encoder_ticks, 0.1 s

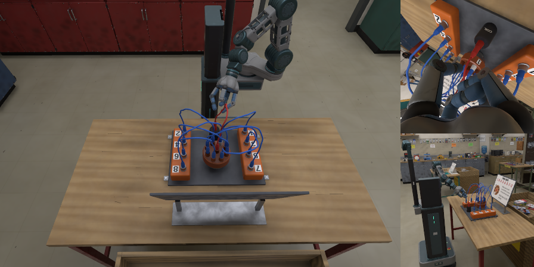R joints 39 123 5 134 -34 1 -121, -136 -406 204, -33 -69 -65, 89 -45 3, 23, tips 0 -26 157, -15 0 130, 0 16 158, 23 0 97. Torso joints 569. Base. Camera -242 -1184 990, 1 62 -78, 100 -1 0
2495,3443,2108,3577,1666,2058,667,23,0,-26,157,-15,0,130,0,16,158,23,0,97,569,0,0,2048

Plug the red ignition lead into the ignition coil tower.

2461,3277,2010,3567,1907,2099,835,23,0,-27,157,-18,0,127,0,16,158,23,0,99,569,0,0,2048
